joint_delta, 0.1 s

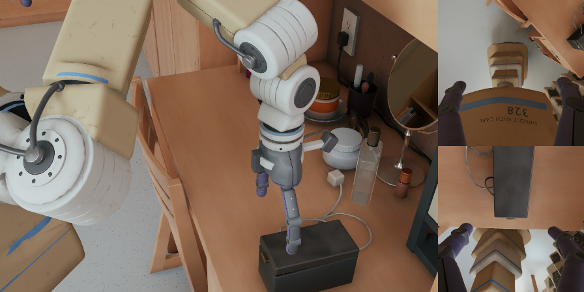R joints 130 -17 118 130 55 17 -64, 290 -401 172, 1 0 -100, -71 -71 0, 109, tips 0 -64 146, 0 62 147. L joints 167 -20 -127 67 -15 89 -50, 279 -50 452, 0 0 -100, 0 -100 0, 126, tips 0 75 146, 0 -74 147. Torso joints 460. Camera -224 -592 720, 70 39 -60, 48 -88 -2

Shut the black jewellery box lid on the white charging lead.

R543499509499480540500501t500500500i500501500 L500500500500500499500500
